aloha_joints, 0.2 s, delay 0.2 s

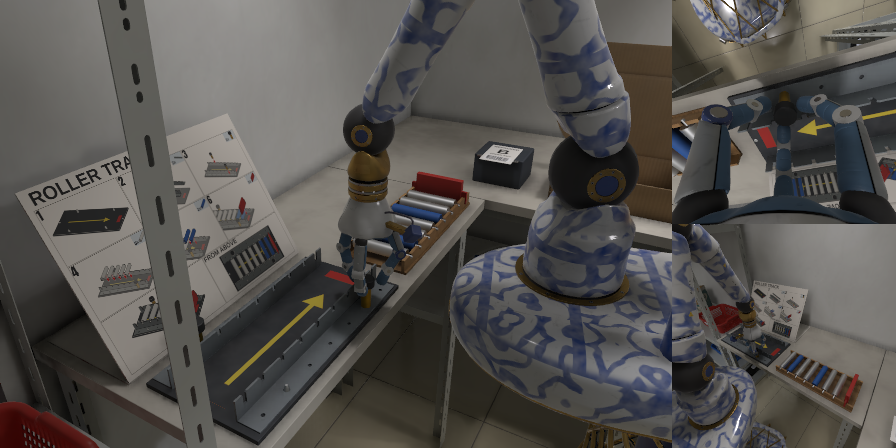R joints -14 16 -9 137 9 28 -33, 367 36 62, 0 3 -100, 86 51 1, 34, tips 0 -25 146, 22 13 147, -22 12 147. Torso joints 510. Base. Camera 186 778 562, 26 -85 -46, -96 -29 -2
[-0.240, 0.281, -0.158, 2.384, 0.154, 0.484, -0.583, 0.24, 0.000, -0.025, 0.146, 0.022, 0.013, 0.147, -0.022, 0.012, 0.147, 0.510, 0.000, 0.000, 0.000]

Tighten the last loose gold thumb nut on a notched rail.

[-0.052, 0.279, 0.047, 2.384, 0.035, 0.480, -1.317, 0.24, 0.000, -0.025, 0.146, 0.022, 0.013, 0.147, -0.022, 0.012, 0.147, 0.510, 0.000, 0.000, 0.000]
